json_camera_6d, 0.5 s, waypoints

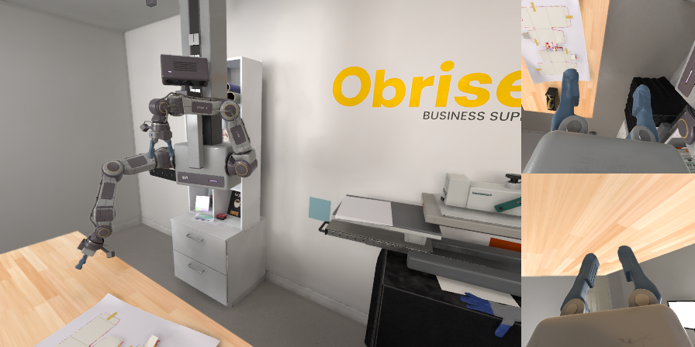R -761 381 1094, -55 83 4, 27 23 -94, 26. L -387 -75 1004, -6 97 25, 65 -15 75, 72. Base. Camera 1671, 1 -97 -22
{"right": {"position": [-0.761, 0.381, 1.094], "rotation": [0.787, 0.508, 0.350, 0.271, 0.225, -0.936], "gripper": 0.026}, "left": {"position": [-0.387, -0.075, 1.004], "rotation": [-0.761, -0.204, 0.615, 0.646, -0.149, 0.749], "gripper": 0.072}, "base": [0.000, 0.000, 0.000]}

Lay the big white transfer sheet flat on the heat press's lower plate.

{"right": {"position": [-0.761, 0.381, 1.094], "rotation": [0.787, 0.508, 0.350, 0.272, 0.224, -0.936], "gripper": 0.026}, "left": {"position": [-0.387, -0.075, 1.004], "rotation": [-0.761, -0.203, 0.616, 0.646, -0.150, 0.749], "gripper": 0.072}, "base": [0.000, -0.007, 0.028]}
